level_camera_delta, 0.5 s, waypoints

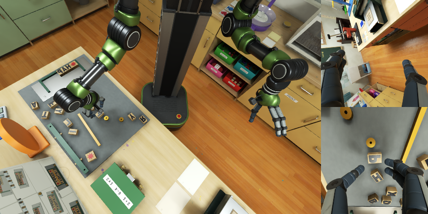R -262 799 327, -1 100 0, -61 -1 -80, 46, tips 0 -32 146, 12 31 146, -12 31 147. L 494 568 193, 15 62 -77, -11 78 61, 126, tips 0 75 145, 12 -74 147, -12 -74 147. Base. Camera 869, 10 91 41, 99 -10 0

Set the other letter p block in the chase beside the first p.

R504500495499504499499t500500500i500500500m500499500 L500500500500500500500i500500500m500500500 B500500500
